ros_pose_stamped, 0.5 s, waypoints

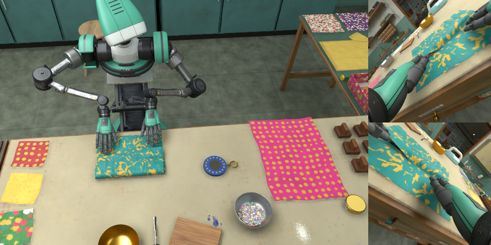R 531 -102 839, 17 0 -99, 99 0 17, 30, tips 55 104 74, 27 144 97, 4 154 101, -18 145 97, -40 122 85. L 515 114 858, 17 0 -98, -98 0 -17, 30, tips 55 -104 74, 27 -143 97, 4 -154 102, -17 -144 97, -40 -123 85. Base. Camera 1688 161 2270, -66 8 -75, 10 100 1
right_pose: {position: {x: 0.5307, y: -0.1020, z: 0.8391}, orientation: {x: 0.705, y: 0.704, z: 0.059, w: 0.062}}
right_gripper: {position: 0.0298}
right_thumb: {thumb_x: 0.0553, thumb_y: 0.1037, thumb_z: 0.0743}
right_index: {index_x: 0.0267, index_y: 0.1436, index_z: 0.0966}
right_middle: {middle_x: 0.0044, middle_y: 0.1535, middle_z: 0.1014}
right_ring: {ring_x: -0.0176, ring_y: 0.1450, ring_z: 0.0973}
right_little: {little_x: -0.0401, little_y: 0.1225, little_z: 0.0853}
left_pose: {position: {x: 0.5150, y: 0.1137, z: 0.8582}, orientation: {x: -0.704, y: 0.704, z: -0.060, w: 0.063}}
left_gripper: {position: 0.0298}
left_thumb: {thumb_x: 0.0552, thumb_y: -0.1037, thumb_z: 0.0739}
left_index: {index_x: 0.0271, index_y: -0.1435, index_z: 0.0968}
left_middle: {middle_x: 0.0043, middle_y: -0.1536, middle_z: 0.1019}
left_ring: {ring_x: -0.0173, ring_y: -0.1445, ring_z: 0.0971}
left_little: {little_x: -0.0400, little_y: -0.1227, little_z: 0.0850}
base: {forward: 0.0000, left: 0.0000, turn_left: 0.000}

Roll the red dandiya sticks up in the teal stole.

right_pose: {position: {x: 0.5371, y: -0.1013, z: 0.8391}, orientation: {x: 0.705, y: 0.704, z: 0.059, w: 0.062}}
right_gripper: {position: 0.0300}
right_thumb: {thumb_x: 0.0550, thumb_y: 0.1038, thumb_z: 0.0744}
right_index: {index_x: 0.0268, index_y: 0.1428, index_z: 0.0961}
right_ring: {ring_x: -0.0175, ring_y: 0.1446, ring_z: 0.0974}
right_little: {little_x: -0.0399, little_y: 0.1227, little_z: 0.0849}
left_pose: {position: {x: 0.5283, y: 0.1143, z: 0.8514}, orientation: {x: -0.704, y: 0.704, z: -0.061, w: 0.062}}
left_gripper: {position: 0.0294}
left_index: {index_x: 0.0264, index_y: -0.1429, index_z: 0.0974}
left_middle: {middle_x: 0.0043, middle_y: -0.1530, middle_z: 0.1020}
left_ring: {ring_x: -0.0172, ring_y: -0.1445, ring_z: 0.0971}
left_little: {little_x: -0.0398, little_y: -0.1228, little_z: 0.0852}
base: {forward: -0.0001, left: 0.0000, turn_left: 0.000}
